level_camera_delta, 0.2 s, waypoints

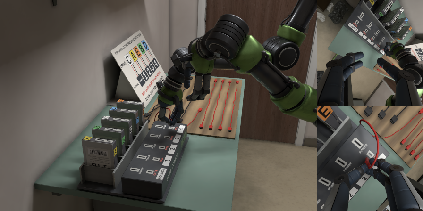R 40 574 1094, 8 96 27, 83 -21 51, 0, tips 0 -9 145, 12 6 146, -12 -5 143. L 83 367 878, -19 92 33, -30 -38 88, 32, tips 0 25 145, 12 -23 146, -12 -24 146. Base. Camera 690, -1 43 90, 100 2 0

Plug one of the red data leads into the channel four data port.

R504503518500500500500t500513494i500479488m500494497 L500500500500500500501t500500500i500500500m500500500 B500500500
